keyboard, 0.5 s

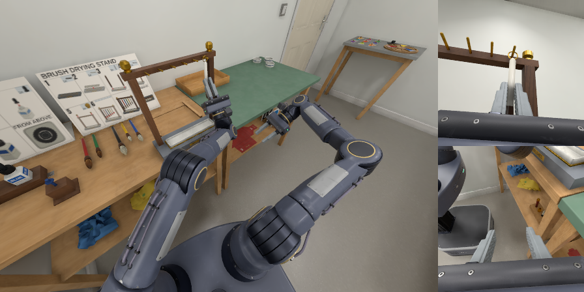R 206 508 506, -74 60 -29, -40 -5 92, 50. L -46 271 581, -36 -74 57, 84 0 54, 11. Base. Camera 1381, 0 75 66, 100 0 0

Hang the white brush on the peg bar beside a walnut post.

L> d1 f2 x11
